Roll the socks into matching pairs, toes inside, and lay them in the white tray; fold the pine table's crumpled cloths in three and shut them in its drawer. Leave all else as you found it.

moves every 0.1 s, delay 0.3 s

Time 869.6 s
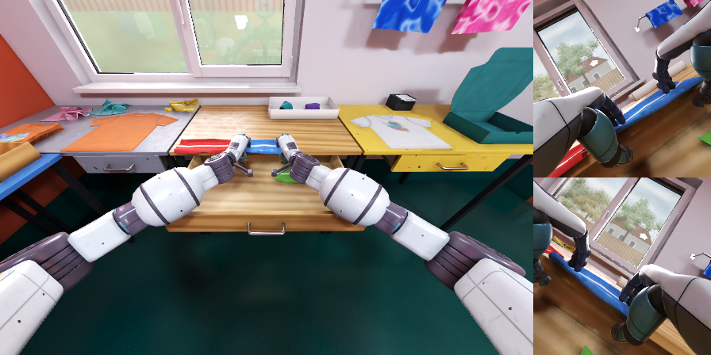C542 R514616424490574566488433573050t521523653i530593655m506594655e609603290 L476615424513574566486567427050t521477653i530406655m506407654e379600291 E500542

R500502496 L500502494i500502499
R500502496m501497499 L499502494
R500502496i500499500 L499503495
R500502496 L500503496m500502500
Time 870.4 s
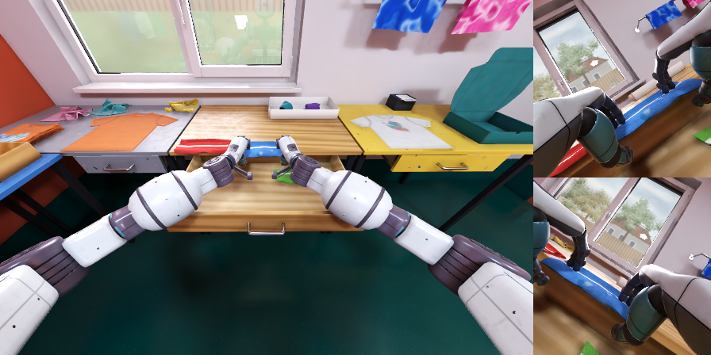C542 R514616421490574566488433573050t521523653i530593655m507593654e610604288 L476615421513574566486567427050t521477653i530407654m506406654e378601289 E500542

hold
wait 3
R500501501t500497500i500502499m500500499 L500500503t500503500i501498500m500499500
R499500502t500496500i500503499m500502499 L501499505t500504500i501496500m500498500
R499499504499500501500i500504499m500503499 L501498506m500497500
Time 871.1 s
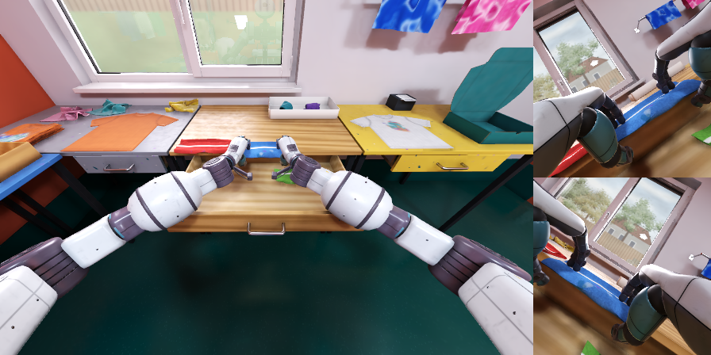C542 R514616421490574566488433573050t521523653i529593655m506593655e610604288 L476615420513574566486567427050t521477653i530407654m506406654e378601288 E500542

R499498505i500502500m500503500 L501498506i500498500m500497500
R500498505i500501501 L500498507
R500500506m500501501 L500499507
R500500508 L500500508
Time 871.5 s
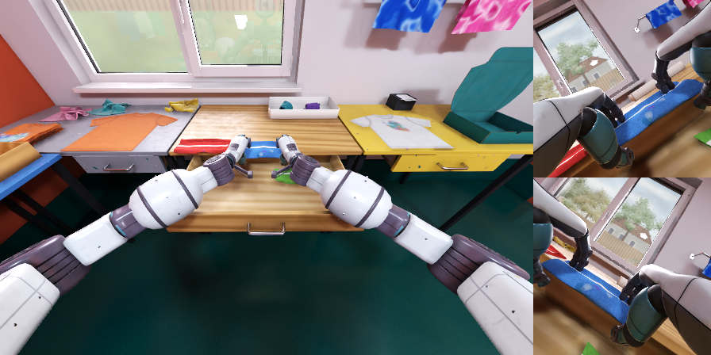C542 R514616422489575566488433574057t521519653i530597654m506596654e610603289 L476615422512574566486567427057t521481653i531403654m506404654e379600290 E500542

R500500509 L500500508
L500500506
hold
hold
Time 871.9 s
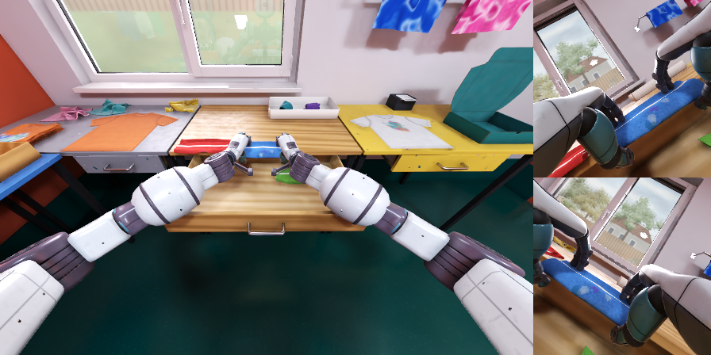C542 R514616425489575566488434574058t521519653i530597655m505597655e608603290 L476615425513574566486567427058t521481653i530403654m506403654e380600291 E500542

R500500500
hold
Rt500502500i500498500m500498500 L500500500t500497500i499502500m500502500
R500499500t500505500i500495500m500495500 L500499499t500494500i499505500m500505500
R500498499i500495500m500495500 L500498498
R501498498t500504500i500494500m500495500 L499498498t500495500i500505500m500505500
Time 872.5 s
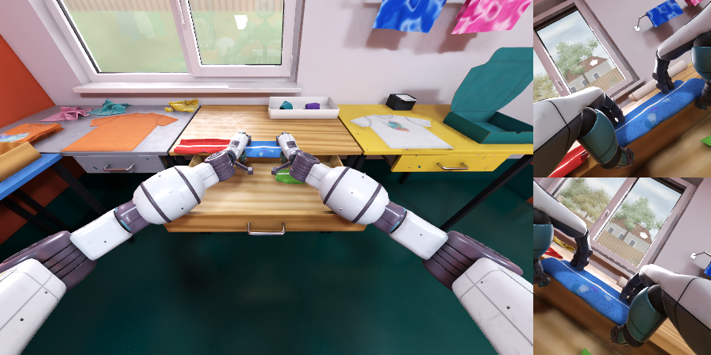C542 R514616425489575566488434574058t521519653i530597655m505597655e608603291 L476614426513574566486567427057t521481653i530403654m506403654e381600292 E500542

R501498498t500504500i500494500m500495500 L499498498t500496500i500505500m500505500
R501498498i500494500m500495500 L500498498t500496500i500505500m500505500
R500498498t500504500i500494500m500495500 L500498498t500496500i500505500m500505500
R500498498t500504500i500494500m500495500 L500498498t500496500i500505500m500505500
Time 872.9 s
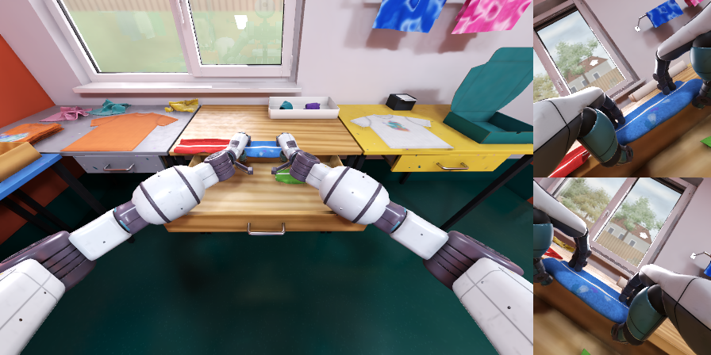C542 R514615425489575566488433574048t521523653i529592655m506592655e608603290 L476614425513574566486567427047t521475653i529408654m506408654e380600291 E500542

R500498498t500504500i500494500m500495500 L500498498t500496500i500505500m500505500
R501498498t500504500i500494500m500495500 L500497498t500495500i500505500m500505500
R501498498t500504500i500494500m500494500 L499497498t500495500i500505500m500505500
R500498498t500505500i500493500m500494500 L499497498t500495500i500505500m500505500
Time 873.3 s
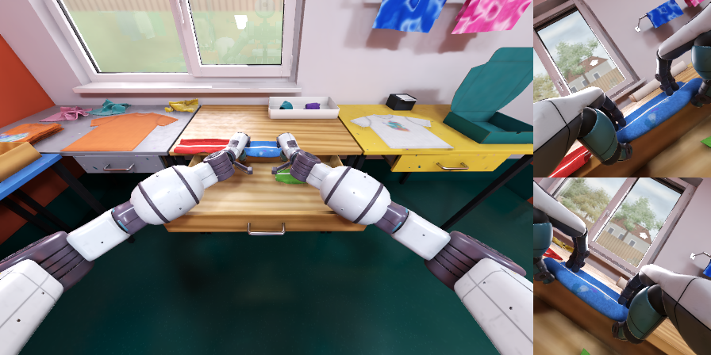C542 R514614424489575566488434574037t521528653i529584655m506586655e609602290 L476613425513574566486567427036t522471653i529415654m506415654e379600291 E500542

R500498497t500505500i500493500m500494500 L499498498t500495500i500505500m500505500
R500498497t500505500i500493500m500494500 L500498498t499495500i500505500m500505500e497495501
R501498498t500505500i500492499m500494500 L500499497t499495500i500505500m500505500e497495501
R501499498t500505500i500491499m500494499 L499498497t500495500i500505500m500505500e498497500
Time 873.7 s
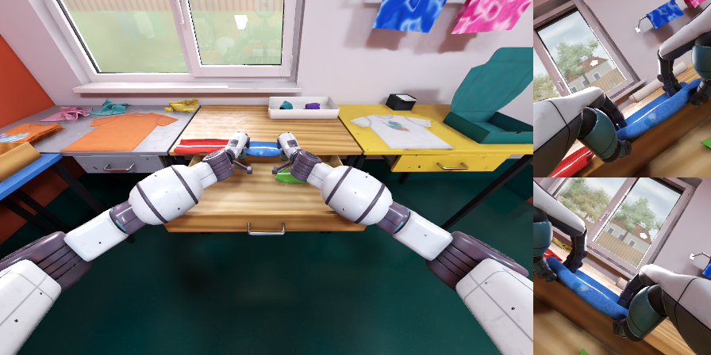C542 R514613423489575566488433574024t521533653i529576655m506578655e610602290 L476612424513574566486567427023t522465654i529422655m506422655e379599291 E500542

R501499498t500505500i500492499m500494499 L499500497499500500500t500494500i500505500m500505500e498500499
R500500497t500506499i500492499m500494499 L500499498t500494500i500505500m500505500
R500500497t500506500i500492499m500495500e503497500 L500499497t500494500i500506500m500505500
R500500497t500506500i500497499m500494500 Lt500493499i500506499m500506499
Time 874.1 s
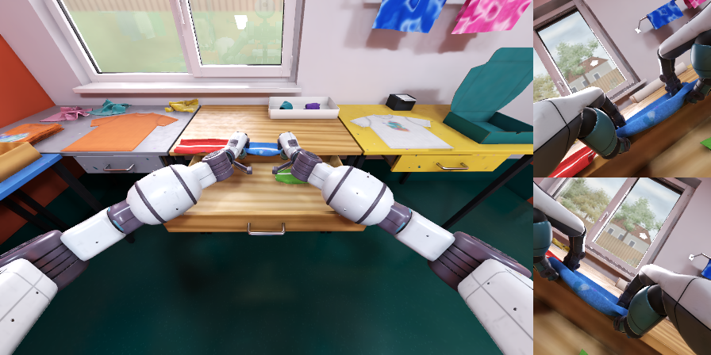C542 R514612422489575566488433574012t522538653i530570656m506572655e611602289 L476611422512574566486567427011t521459654i529428655m506428655e377598291 E500542

R500500498t499507499m500494499 L499500498t500496499i500508499m500507499
R500501498t499503499m500493499 L500500498t500497499i500503499m500507499
Rt500507498i500492498m501496498 Lt500492498i500505498m500503498
Rt500510497i500490497m501496497 Lt501487496i500507497m500503497
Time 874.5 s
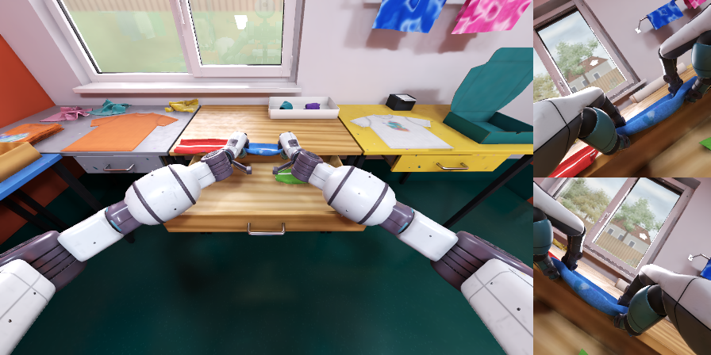C542 R514611421489574566488433574006t522541654i530567656m505568655e611601289 L475610422513575565486567427005t521456654i529431656m506431655e377598291 E500542

Rt500513496i500488496m501495496 Lt501483495i500509497m500504497
Lt501485496
hold
hold
